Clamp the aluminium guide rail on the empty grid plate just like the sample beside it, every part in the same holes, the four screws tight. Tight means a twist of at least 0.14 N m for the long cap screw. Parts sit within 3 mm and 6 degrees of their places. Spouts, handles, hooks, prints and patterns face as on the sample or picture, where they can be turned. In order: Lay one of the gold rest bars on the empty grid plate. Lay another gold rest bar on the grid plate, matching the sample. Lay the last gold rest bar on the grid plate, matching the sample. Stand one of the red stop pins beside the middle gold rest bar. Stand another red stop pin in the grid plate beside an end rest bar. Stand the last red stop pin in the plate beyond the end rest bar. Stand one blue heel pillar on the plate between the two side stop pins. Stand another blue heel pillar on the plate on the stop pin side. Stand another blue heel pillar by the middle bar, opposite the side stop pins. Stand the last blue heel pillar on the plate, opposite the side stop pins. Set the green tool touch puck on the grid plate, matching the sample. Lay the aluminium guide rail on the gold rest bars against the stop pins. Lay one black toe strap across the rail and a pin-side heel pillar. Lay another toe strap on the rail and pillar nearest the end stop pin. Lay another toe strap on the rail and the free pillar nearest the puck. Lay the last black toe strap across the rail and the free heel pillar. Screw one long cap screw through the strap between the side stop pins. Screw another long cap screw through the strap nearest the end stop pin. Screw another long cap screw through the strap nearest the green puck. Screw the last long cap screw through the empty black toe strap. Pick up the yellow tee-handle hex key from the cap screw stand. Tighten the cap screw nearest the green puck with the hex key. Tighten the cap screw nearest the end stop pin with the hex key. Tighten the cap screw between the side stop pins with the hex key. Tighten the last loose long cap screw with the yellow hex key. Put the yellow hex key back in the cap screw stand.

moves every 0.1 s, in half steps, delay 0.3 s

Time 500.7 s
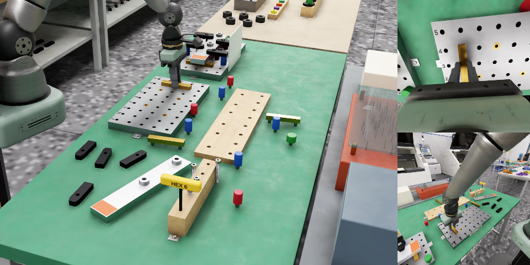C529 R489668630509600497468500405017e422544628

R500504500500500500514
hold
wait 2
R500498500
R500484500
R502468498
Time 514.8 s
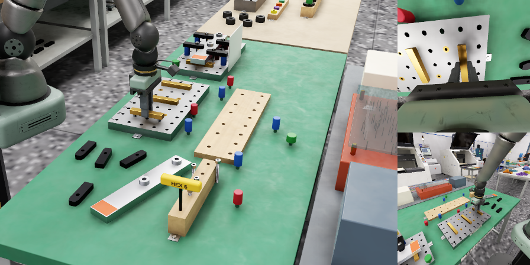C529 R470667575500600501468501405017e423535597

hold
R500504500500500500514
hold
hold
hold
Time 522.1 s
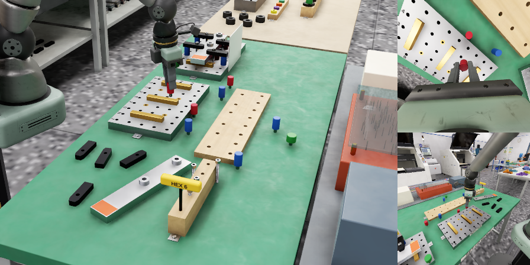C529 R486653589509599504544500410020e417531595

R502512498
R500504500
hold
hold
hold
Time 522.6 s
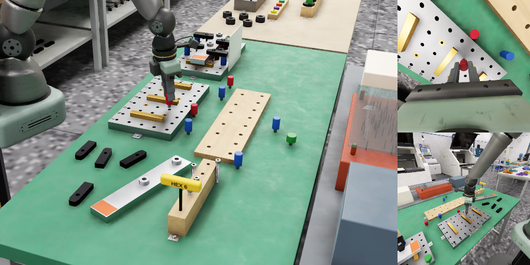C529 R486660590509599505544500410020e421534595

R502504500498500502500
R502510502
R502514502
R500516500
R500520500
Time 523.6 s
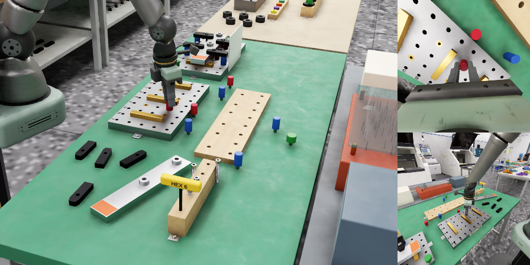C529 R486665590509600504544500410020e425536596

hold
hold
R500512500
R500504500500500500515
R500502500
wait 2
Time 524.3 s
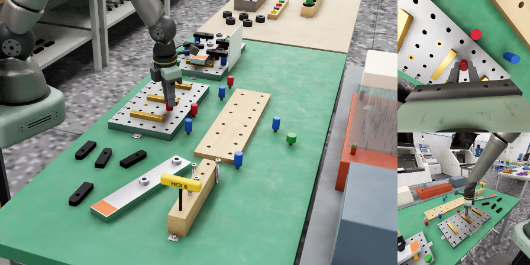C529 R486665590509600504545500411022e425536595

R500496500
R500480500
R504464500500498500500
R524460501498488504500
R552466500495478507500
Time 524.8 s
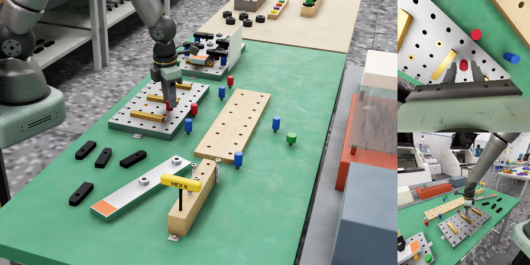C529 R486664590509600504544500410035e424535595

R579484500493468511500
R587500501493464511509
R558516501495476507500
R518524500
R500520500
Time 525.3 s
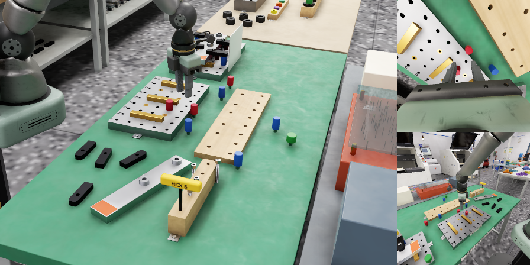C529 R501657590501600500564500423044e432540597

R500512500e505504507
R500504500e501502506
R500502500e500500502
hold
hold
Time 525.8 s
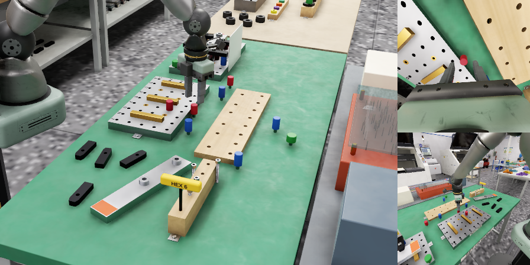C529 R504661590500600500566500425044e436543598

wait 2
R500514500
R500528500
R500532500
R500526500
R498516500
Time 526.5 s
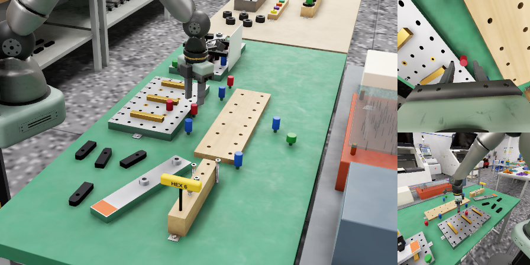C529 R504664590500600500566500425044e438545598

R500506500
hold
R500500500500500500460
R500500500500500500460
R500500500500500500477
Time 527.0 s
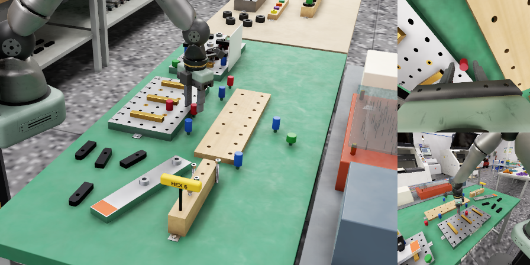C529 R504668590500600500566500425044e439546598

hold
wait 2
R500480500
R500458502
R497448512
R491450527
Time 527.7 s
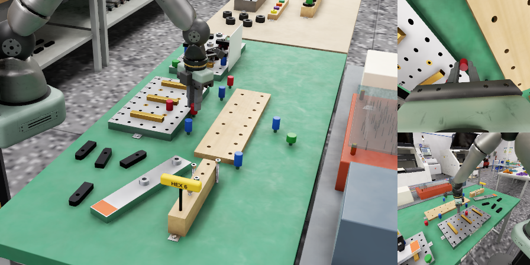C529 R504667590500600500566500425020e439545598

R479464560
R469480591
R464496608
R465506604
R478518564
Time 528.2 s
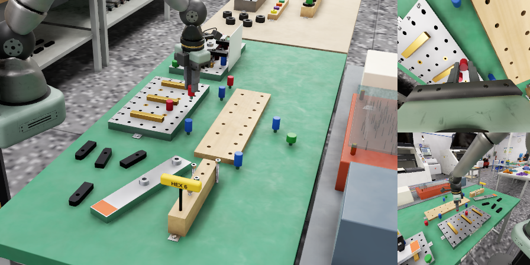C529 R499656603500600500566500425020e429539603

R494524519
R502520500
R500512498
hold
hold
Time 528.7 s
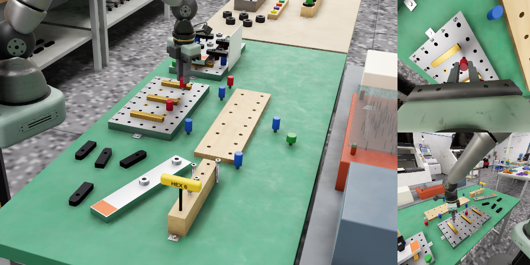C529 R495660618500600500566500425020e428540609

hold
R502504500
R502510500502500500500
R500514500
R498518500
R500520500
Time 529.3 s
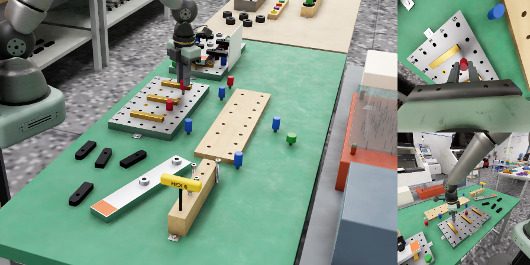C529 R495662618500600500566500425020e429541609

R500522500
R500524500
R500522500
R500524500
hold
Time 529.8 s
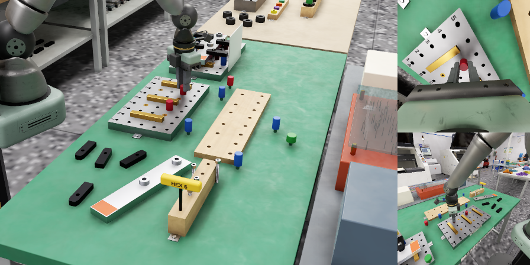C529 R495665618500600500566500425020e432543610

hold
R500512500
R500504500500500500514
R500502500
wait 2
R500496500
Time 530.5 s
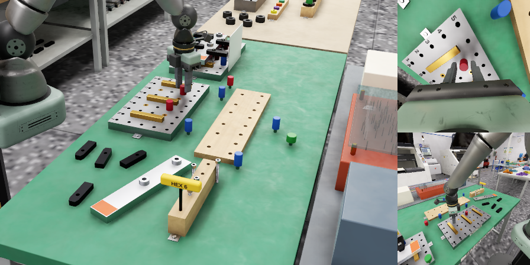C529 R495666618500600500566500425034e431543610

R500480500
R504464502
R524452517500502500500
R550446536500506500500
R570450553500508502500
R583458565500508500509
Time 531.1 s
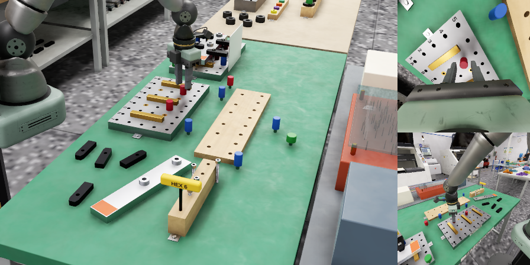C529 R496660618500600500566500425034e429541609

R590462568500508500500
R588460567500508500500
R583464563500508498500
R574468555500508498500
R556476539
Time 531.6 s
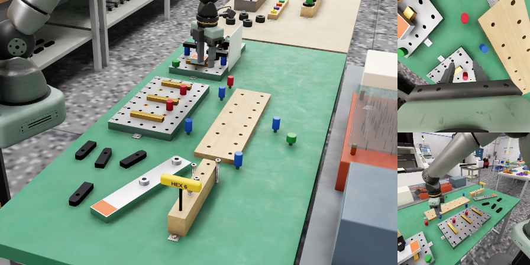C529 R517647634499600500560501420043e439551617

R535486524500502500500
R518490514500502498500
R509496507
R504498502
hold
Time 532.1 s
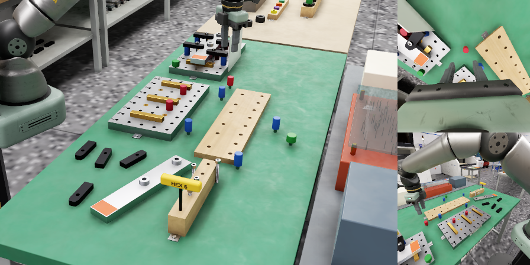C529 R532640646499600500556500417043e447563621

hold
R500520496500496500500
R503544494500490500500
R503570490500484502500
R503582490500480500500
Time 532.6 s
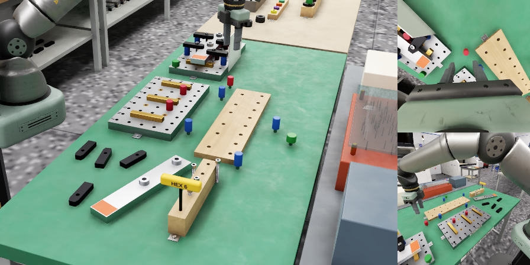C529 R533641646500600500557500418043e448563621

R501570492500486500500
R500546496
R500526500
R500514500
R500504500
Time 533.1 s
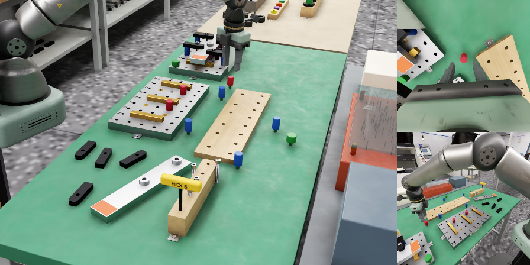C529 R533659644500600500567500426043e452569621

hold
hold
R500514500e499506508
R500528500
R500532500
R500528498
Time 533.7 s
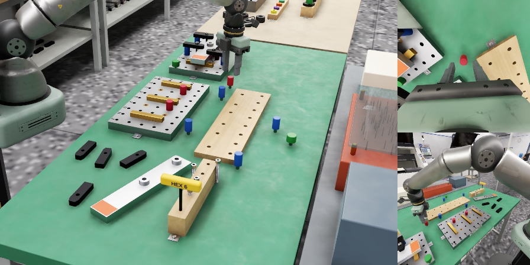C529 R534661644500600500567500425043e452570622

R500516500
hold
R500500500
R500500500500500500460
R500500500500500500460
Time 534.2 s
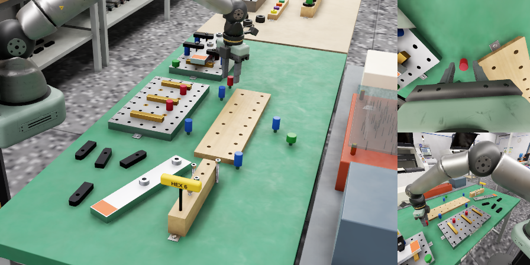C529 R533668644500600500567500425043e453573623

R500500500500500500466
hold
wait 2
R500484500
R496466500
R474458497
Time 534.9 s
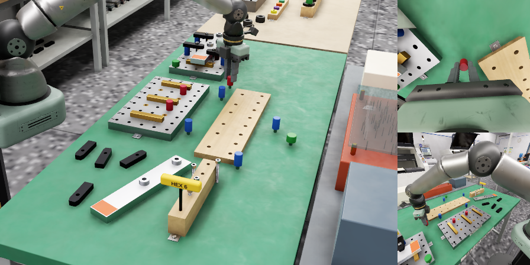C529 R533668644500600500567500425020e454573623

R448460494
R421468490
R401478488500500500500
R389484488
R389488488
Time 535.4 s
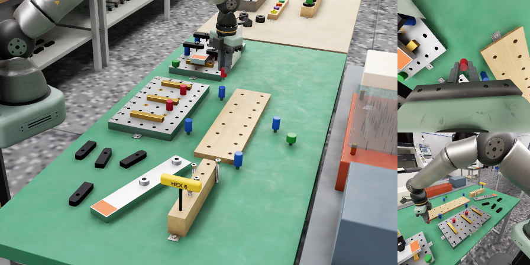C529 R523659643500600500567500425020e444559622

R395496489
R409504489
R446514493
R482522498
R500520502
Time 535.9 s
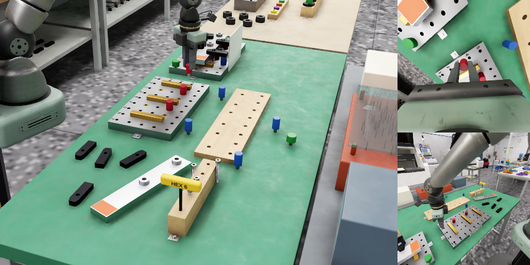C529 R494657639500600500567500425020e426542618

R502510500
hold
R500500500
hold
hold
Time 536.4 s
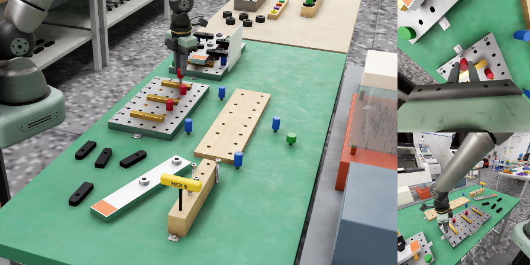C529 R492661639500600500567500425020e427542619

R500504500500502500500
R500510500
R500514502
R500518500
R500520500
R500522500
R500522500
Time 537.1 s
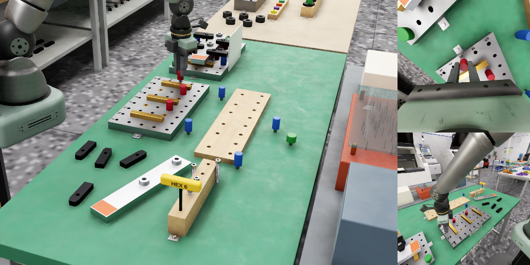C529 R492663639500600500566500425020e428544619

R500522500
R500524500
hold
hold
R500514500
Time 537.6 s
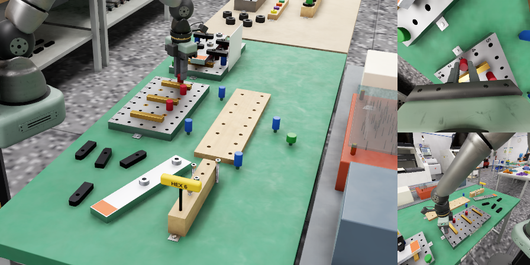C529 R492665639500600500566500425020e429545620

R500504500500500500515
R500502500
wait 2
R500496500
R500482500
R502466498
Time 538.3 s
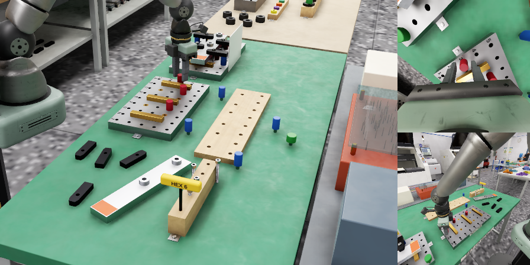C529 R492666639500600500566500425035e429545620

R513458494
R528458485
R556470469
R582486454500500500509
R595494447
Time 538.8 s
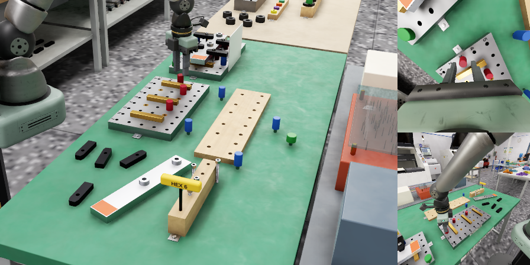C529 R494658638500600500566500425035e427542617

R597498445500498500500
R593506449
R580514455
R545520475
R515522492
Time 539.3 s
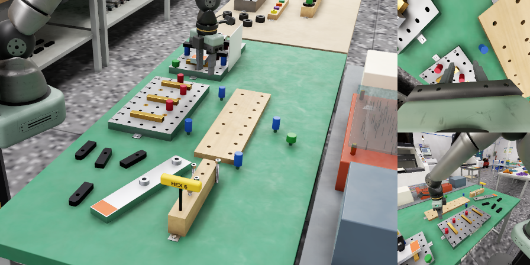C529 R517655625500600500566500425044e442552612

R500518500
R500510500
R500504500
hold
hold
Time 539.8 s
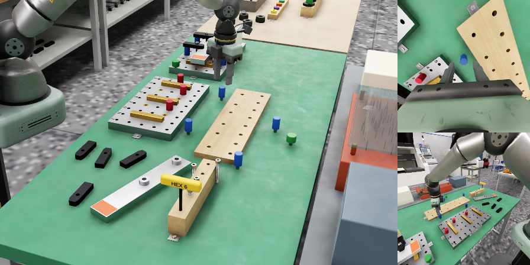C529 R526660620500600500567500425044e447557611

hold
R498516500
R498532500
R500536500
R500532500
R500520500
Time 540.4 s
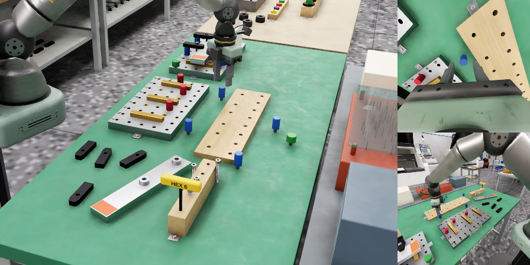C529 R525662620500600500567500425044e448558611

hold
hold
R500500500500500500460
R500500500500500500460
R500500500500500500477
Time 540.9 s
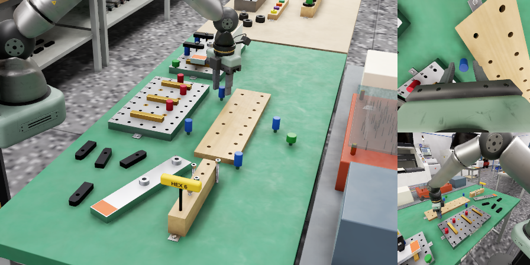C529 R525668620500600500566500425044e450560612

hold
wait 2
R500482500
R498466498
R479456487e472468499
R457458475
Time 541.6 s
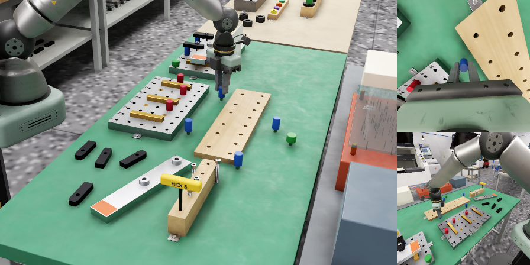C529 R525668620500600500566500425020e449560612

R432464459
R416476447
R412490447
R423500454
R455512474
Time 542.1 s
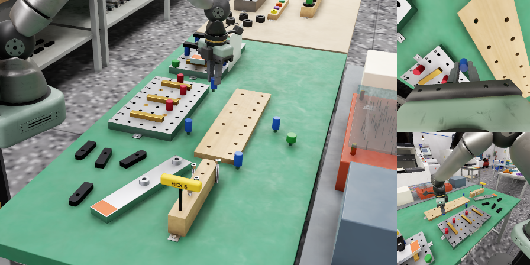C529 R514657613501600500566500425020e437546607

R485520492
R500518500
R502510500
hold
hold
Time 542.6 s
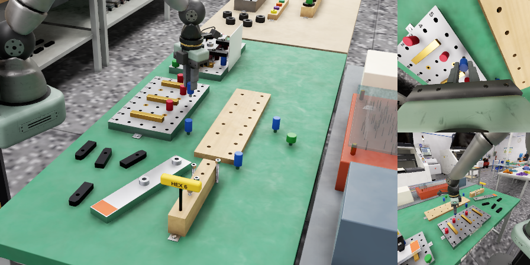C529 R501660605500600500566500425020e432542604

hold
R500504500
R500510500500502500500
R498516500
R500518500
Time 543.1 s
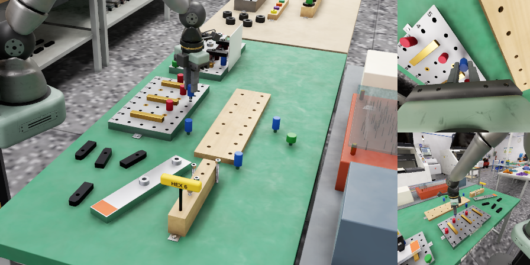C529 R501661605500600500566500425020e433542605

R500518500
R500516500
R500510500
hold
hold
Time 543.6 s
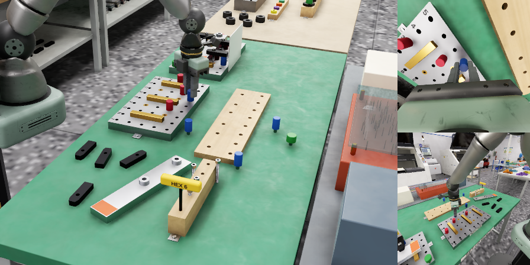C529 R501665605500600500566500425020e435544605

R500506500500500500514
hold
hold
hold
R500486500
R502468500
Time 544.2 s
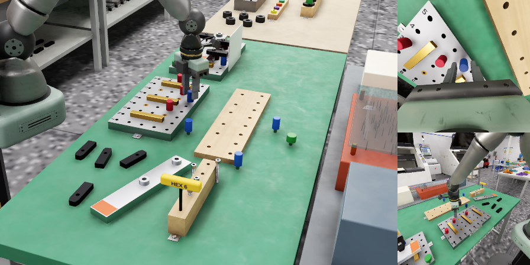C529 R501666605500600500566500425034e436545605

R508456497
R520454488
R546462473502500498500
R576478457
R597494445502500498509
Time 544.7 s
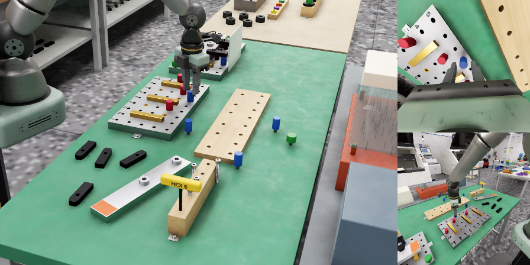C529 R502659605500600500566500425034e432542604

R606498443504498497500
R606498441505498495500
R606500441503500494500
R608500443503500494500
R608500443503500494500
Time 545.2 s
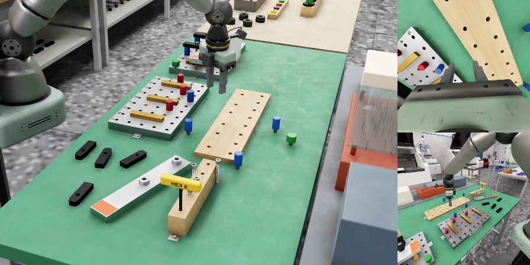C529 R526654591502600503566501425043e447553596

R597502445502500496500
R578506457502500496500
R567508466502500496500
R558508471502500496500
R534518482
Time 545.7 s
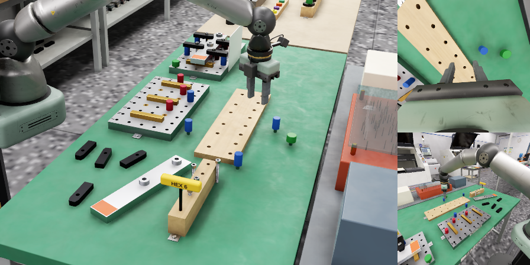C529 R554654576505600505566501425043e464578585

R511524495
R502518502
R500512500
hold
hold
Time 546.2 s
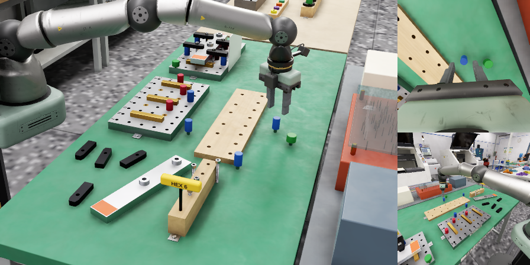C529 R563659571507600507567500425043e470594580

hold
R500516500
R500532500
R500538500
R500532500
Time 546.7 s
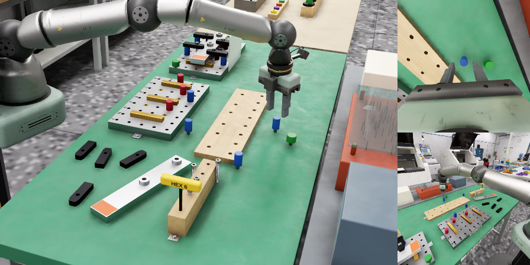C529 R563660571507599507567500425043e470594580

R500518500
R500506500
hold
R500500500500500500460
R500500500500500500460
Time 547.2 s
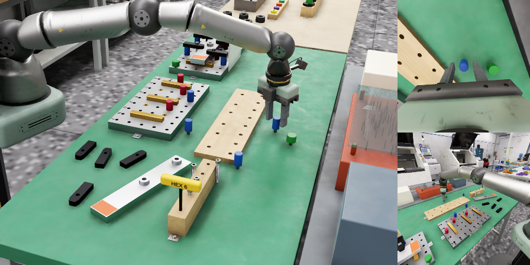C529 R563668571507600507567500425043e470596580

R500500500500500500475
hold
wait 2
R500482500
R496464500
R474456501
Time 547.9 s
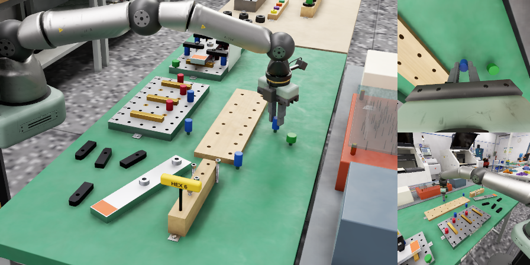C529 R563668571507599507567500425020e470596580

R445462505
R418472510
R404486510e440384529
R392492511
R386492512
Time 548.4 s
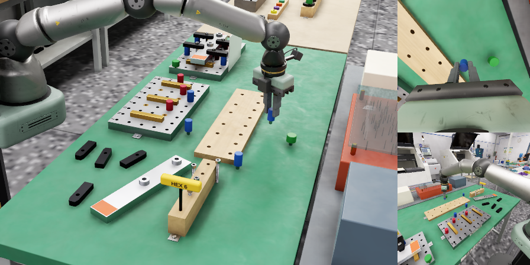C529 R555659572508599507567500425020e462574583

R382492510
R380492511
R380492511
R382494512
R386498512
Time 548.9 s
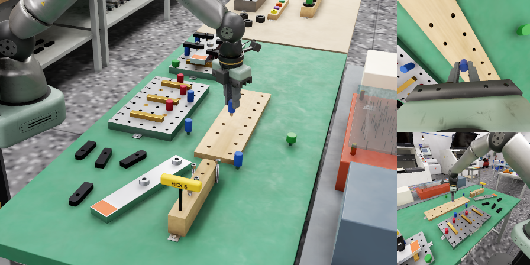C529 R524656575508599507567500425020e442548588

R390504513
R425514507500502502500
R469524502
R496522500
R500514500
